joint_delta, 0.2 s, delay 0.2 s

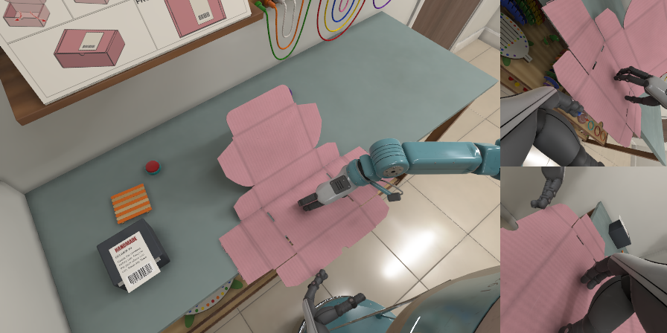R joints 40 33 -59 105 47 -53 -30, 448 -60 818, 29 -3 -96, 16 99 2, 73, tips 15 3 124, 21 91 126, 4 91 125. L joints -33 14 -10 120 70 -40 50, 258 56 829, 12 -99 1, -71 -8 70, 96, tips 15 13 123, 21 -105 125, 4 -106 126. Torso joints 320. Base. Camera 278 277 1547, 43 -29 -86, -58 -81 -2

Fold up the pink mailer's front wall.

R497495493481493500494485t500500501i501492501m500499500 L508494500499481496519500t500500500i501492496m500500500
